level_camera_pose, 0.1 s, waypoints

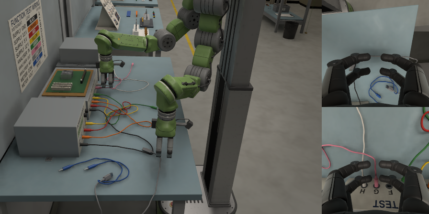R -236 730 1505, 3 100 8, 4 7 -100, 16, tips 19 -17 130, 18 15 130, -18 16 130, -18 -16 130. L 46 704 925, 0 100 0, -5 0 -100, 20, tips 18 18 130, 18 -18 131, -18 -19 130, -18 18 131. Base. Camera 781, 2 49 87, 100 -5 0
R441683626503600508504507400016t500500500i500500500m500500500r500500500 L511676481500600500495500400020t500500500i500500500m500500500r500500500 B500500500

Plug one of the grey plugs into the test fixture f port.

R452679633501600501504501400021t500499501i500504501m500503500r500497501 L507680493500600501473501404020
